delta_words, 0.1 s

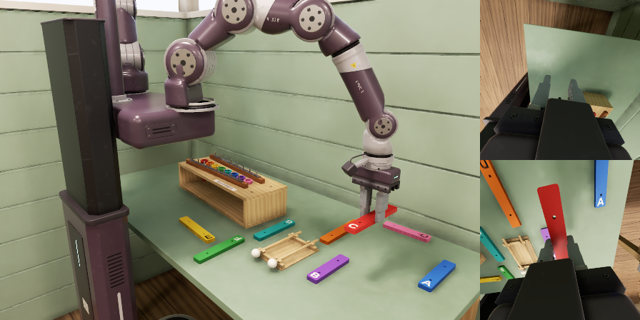R 321 386 802, 2 100 0, 64 -1 -77, 29. L -463 282 1428, 0 100 0, 80 0 59, 37. Base. Camera 1298, 0 30 95, 100 0 0

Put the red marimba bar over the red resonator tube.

R left 35 up 8 away 43 tipleft 1 close 29 L right 0 B500500500
